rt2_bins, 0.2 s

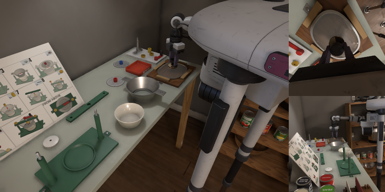R 641 -156 874, 0 0 -100, -99 13 0, 38. Base. Camera -64 517 1360, 66 -44 -61, -56 -83 1

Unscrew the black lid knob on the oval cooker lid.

0 128 128 128 128 128 203 190 128 128 128
